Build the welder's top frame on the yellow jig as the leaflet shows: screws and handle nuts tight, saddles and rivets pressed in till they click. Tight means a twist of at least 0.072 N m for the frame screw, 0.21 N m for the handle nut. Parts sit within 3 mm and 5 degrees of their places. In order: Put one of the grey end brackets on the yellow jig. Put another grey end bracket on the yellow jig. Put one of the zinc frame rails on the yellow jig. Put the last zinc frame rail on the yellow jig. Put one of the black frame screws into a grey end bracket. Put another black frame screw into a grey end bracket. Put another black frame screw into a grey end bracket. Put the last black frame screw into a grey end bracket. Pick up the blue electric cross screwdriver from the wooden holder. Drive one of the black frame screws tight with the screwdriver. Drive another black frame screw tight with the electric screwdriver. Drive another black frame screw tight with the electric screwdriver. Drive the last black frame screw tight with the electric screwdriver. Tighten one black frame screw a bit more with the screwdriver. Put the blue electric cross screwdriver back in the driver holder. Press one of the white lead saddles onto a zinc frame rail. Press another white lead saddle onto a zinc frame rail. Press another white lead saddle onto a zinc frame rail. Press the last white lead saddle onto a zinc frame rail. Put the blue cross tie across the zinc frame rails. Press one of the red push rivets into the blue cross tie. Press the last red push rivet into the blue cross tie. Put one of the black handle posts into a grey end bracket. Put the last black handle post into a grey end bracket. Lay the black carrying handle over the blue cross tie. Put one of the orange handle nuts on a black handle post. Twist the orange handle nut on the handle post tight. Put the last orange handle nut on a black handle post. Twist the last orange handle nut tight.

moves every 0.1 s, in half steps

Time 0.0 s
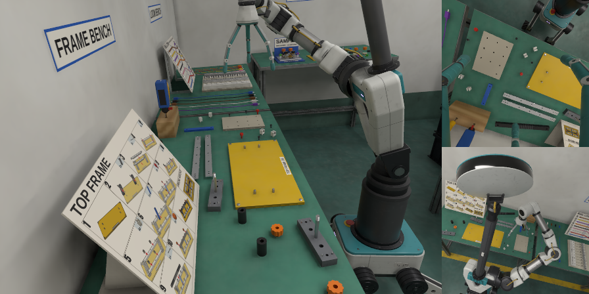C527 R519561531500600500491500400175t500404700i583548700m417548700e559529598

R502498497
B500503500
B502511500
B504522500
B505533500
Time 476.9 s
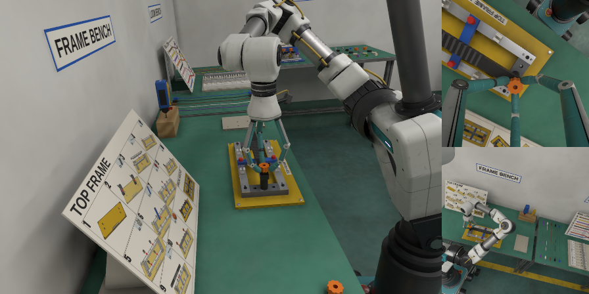C527 R519605424500600500507500400023t500481699i515509699m484509699e542517508

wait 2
Rt500502499i497499499m503497499
Rt500501500i499500500m500500501
Rt500499500i501501500m499500500
Rt500498500i501501500m499501500
Rt500497500i502501500m498501499
Rt500497500i502501500m497501500
Rt500497500i503502500m496502500
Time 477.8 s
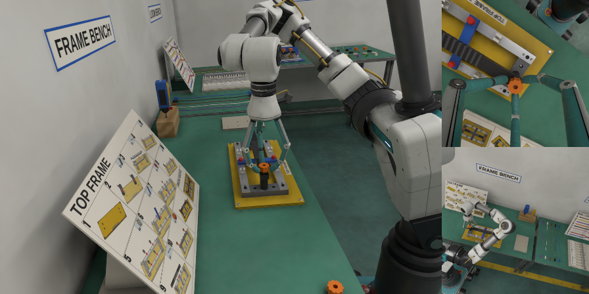C527 R519605424500600500507500400031t500478699i518510699m481511699e542517508

Rt500497500i504502500
Ri503502500m498502500
Rt500498501
Rm499501501
Ri501501501
Rm499500500
Ri501500500
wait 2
R501498498502486501500
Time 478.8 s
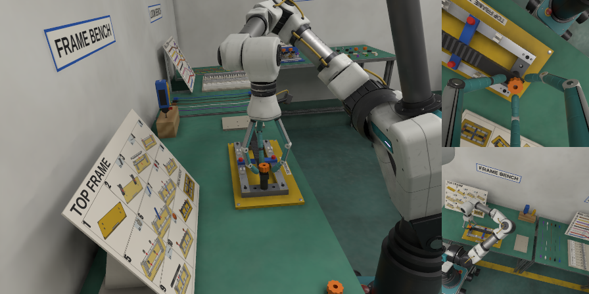C527 R519605424500600500507500400039t500474700i523513699m477513699e542517508

R501496498502472501500
R502496497500454500500
R502498497500440500500
R501500498500414500500
R501498498500390500500
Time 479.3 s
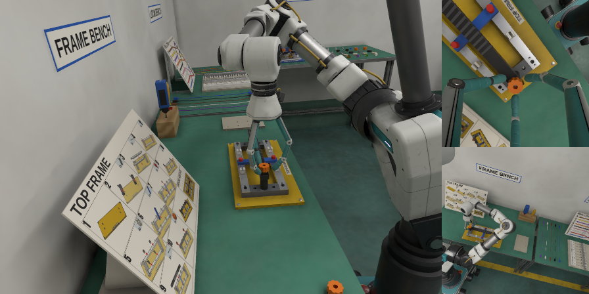C527 R519605424500600500543500410039t500474700i523513699m477513699e539521510

R502498497500374500500e474544513
R502498497500370500500
R502498497502368501500
R501498498502368501500e474544509
R501498498500368500500
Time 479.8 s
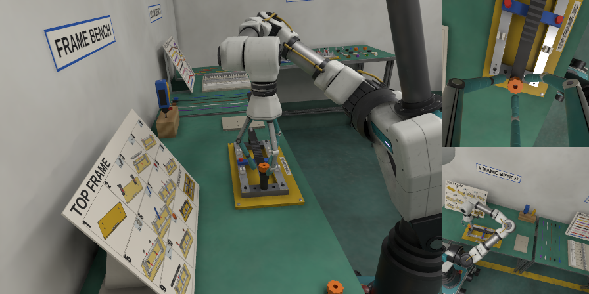C527 R518605425500600500599500487039t500474700i523513699m477513699e533530511

R501498498500368500500
R504498498500368500500e480542508
R501498498502368501500
R504498498502368501500
R502500497502368501500
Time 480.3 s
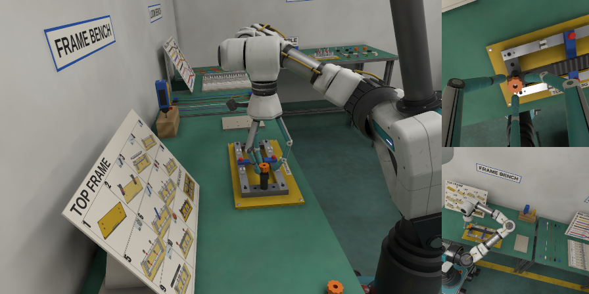C527 R518604425500600500563500578039t500474700i523513699m477513699e528538512

R500500497501368498500e480542503
R501498498501368498500
R503496500500368500500
R502496497500368500500e484538501
R504498498500368500500
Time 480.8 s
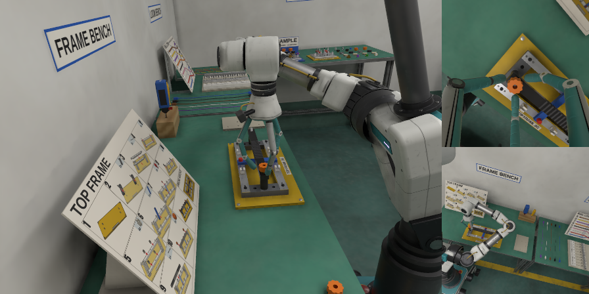C527 R518604424500600500467500594039t500474700i523513699m477513699e523547511

R502498497502366501500
R501500498500366500500e490532500
R501498498500368500500e499510504
R502498497500368500500e500508503
R501498498502368501500e504498505
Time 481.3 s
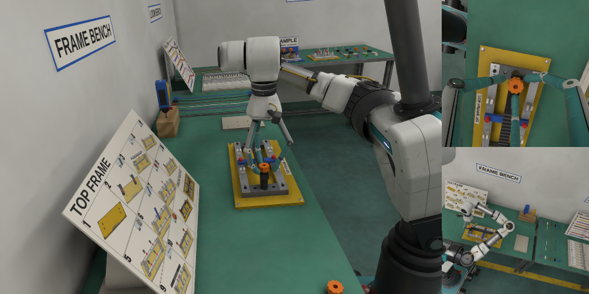C527 R518604423500600500405500530039t500474700i523513699m477513699e521551510

R502498497502368501500e500506503
R504498498502368501500e504500505
R502498497501368498500e502504504
R501498498501370498500
R501498498501390498500e494522501
